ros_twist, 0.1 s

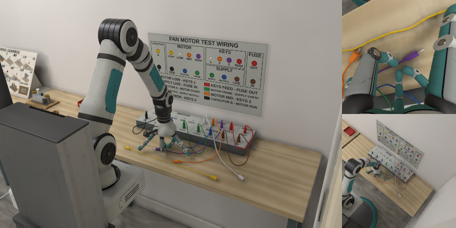R 506 27 13, 0 0 -100, 97 26 0, 17, tips 0 -16 133, 111 -36 130, 10 13 132, -10 13 133, -113 -37 129. Base. Camera -489 -626 814, 75 47 -46, 50 -86 -5

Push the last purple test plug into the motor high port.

twist: {linear: {x: -0.001, y: 0.003, z: -0.041}, angular: {x: -0.01, y: 0.03, z: -0.03}}
gripper: {position: 0.017}
thumb: {thumb_x: 0.000, thumb_y: 0.000, thumb_z: 0.000}
index: {index_x: 0.000, index_y: 0.000, index_z: 0.000}
middle: {middle_x: 0.000, middle_y: 0.000, middle_z: 0.000}
ring: {ring_x: 0.000, ring_y: 0.000, ring_z: 0.000}
little: {little_x: 0.000, little_y: 0.000, little_z: 0.000}
cmd_vel: {linear: {x: 0.000, y: 0.000}, angular: {z: 0.00}}
